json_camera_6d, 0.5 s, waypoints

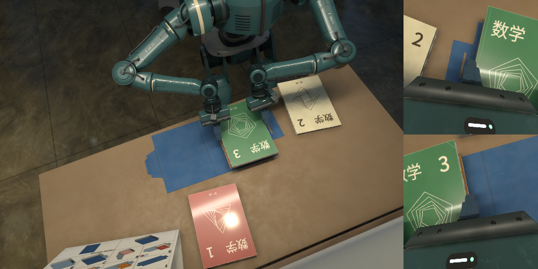R 67 8 1139, 19 83 52, -96 28 -9, 0. L 258 -52 1155, 28 80 53, -93 35 -4, 0. Base. Camera 1878, -9 -45 -89
{"right": {"position": [0.067, 0.008, 1.139], "rotation": [0.223, 0.481, -0.848, -0.956, 0.279, -0.093], "gripper": 0.000}, "left": {"position": [0.258, -0.052, 1.155], "rotation": [0.216, 0.481, -0.850, -0.934, 0.355, -0.036], "gripper": 0.000}, "base": [0.000, 0.000, 0.000]}

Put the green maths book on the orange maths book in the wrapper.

{"right": {"position": [0.072, 0.003, 1.149], "rotation": [0.224, 0.482, -0.847, -0.946, 0.316, -0.070], "gripper": 0.000}, "left": {"position": [0.246, -0.055, 1.160], "rotation": [0.217, 0.479, -0.851, -0.945, 0.320, -0.061], "gripper": 0.000}, "base": [0.000, 0.000, 0.000]}
